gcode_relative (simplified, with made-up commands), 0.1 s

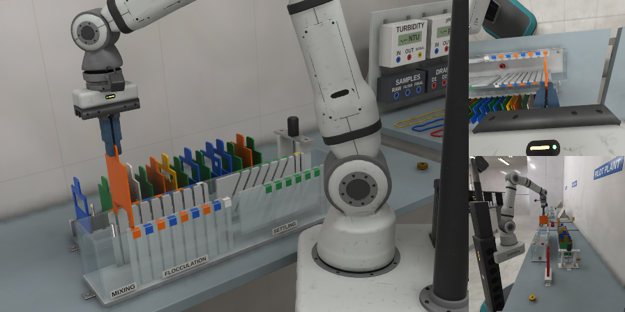R 514 -10 1090, 1 0 -100, 76 65 1, 3. Base. Camera 138 931 1422, 14 -93 -35, -99 -13 -7

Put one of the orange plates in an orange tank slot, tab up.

G91 G1 X-0.3 Y0.0 Z-14.3 A0.0 B0.0 C0.0 S0.0
